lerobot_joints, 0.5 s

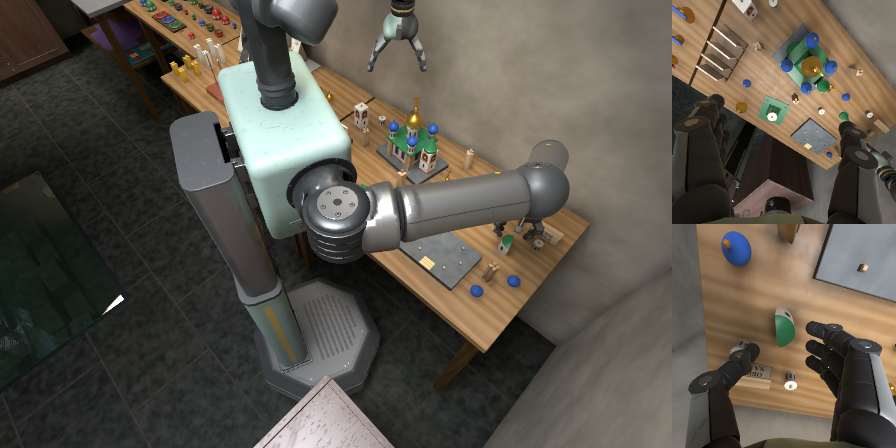R joints 91 15 -126 62 -59 16 11, 639 -170 896, 0 -1 -100, -65 76 0, 53, tips 0 -38 144, 23 33 146, 0 33 146, -23 33 146. L joints 151 46 -137 117 -75 35 -64, 455 299 1222, 0 0 -100, 84 -54 0, 126, tips 0 76 145, 23 -74 147, 0 -74 147, -23 -74 147. Torso joints 835. Base. Camera -33 -574 1865, 16 54 -82, 93 -36 -5
{"right_j1.pos": 91.1, "right_j2.pos": 14.6, "right_j3.pos": -125.6, "right_j4.pos": 62.2, "right_j5.pos": -58.6, "right_j6.pos": 16.4, "right_j7.pos": 11.4, "right_grip.pos": 42, "right_thumb_x.pos": 0.0, "right_thumb_y.pos": -38.0, "right_thumb_z.pos": 144.4, "right_index_x.pos": 23.0, "right_index_y.pos": 33.1, "right_index_z.pos": 146.1, "right_middle_x.pos": 0.0, "right_middle_y.pos": 33.1, "right_middle_z.pos": 146.1, "right_ring_x.pos": -23.0, "right_ring_y.pos": 33.1, "right_ring_z.pos": 146.1, "left_j1.pos": 150.6, "left_j2.pos": 46.4, "left_j3.pos": -136.6, "left_j4.pos": 117.4, "left_j5.pos": -75.5, "left_j6.pos": 34.6, "left_j7.pos": -64.2, "left_grip.pos": 100, "left_thumb_x.pos": 0.0, "left_thumb_y.pos": 75.7, "left_thumb_z.pos": 144.9, "left_index_x.pos": 23.0, "left_index_y.pos": -74.1, "left_index_z.pos": 146.5, "left_middle_x.pos": 0.0, "left_middle_y.pos": -74.1, "left_middle_z.pos": 146.5, "left_ring_x.pos": -23.0, "left_ring_y.pos": -74.1, "left_ring_z.pos": 146.5, "t1.pos": 835.1, "forward.pos": 0.0, "left.pos": 0.0, "turn_left.pos": 0.0}

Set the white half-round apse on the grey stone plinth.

{"right_j1.pos": 89.9, "right_j2.pos": 14.4, "right_j3.pos": -125.9, "right_j4.pos": 61.3, "right_j5.pos": -57.4, "right_j6.pos": 16.0, "right_j7.pos": 10.6, "right_grip.pos": 44, "right_thumb_x.pos": 0.0, "right_thumb_y.pos": -37.0, "right_thumb_z.pos": 144.9, "right_index_x.pos": 23.0, "right_index_y.pos": 36.4, "right_index_z.pos": 147.0, "right_middle_x.pos": 0.0, "right_middle_y.pos": 36.4, "right_middle_z.pos": 147.0, "right_ring_x.pos": -23.0, "right_ring_y.pos": 36.4, "right_ring_z.pos": 147.0, "left_j1.pos": 150.6, "left_j2.pos": 46.3, "left_j3.pos": -136.6, "left_j4.pos": 117.3, "left_j5.pos": -75.4, "left_j6.pos": 34.6, "left_j7.pos": -64.2, "left_grip.pos": 100, "left_thumb_x.pos": 0.0, "left_thumb_y.pos": 75.7, "left_thumb_z.pos": 144.9, "left_index_x.pos": 23.0, "left_index_y.pos": -74.1, "left_index_z.pos": 146.5, "left_middle_x.pos": 0.0, "left_middle_y.pos": -74.1, "left_middle_z.pos": 146.5, "left_ring_x.pos": -23.0, "left_ring_y.pos": -74.1, "left_ring_z.pos": 146.5, "t1.pos": 835.0, "forward.pos": -0.1, "left.pos": 0.2, "turn_left.pos": 0.0}
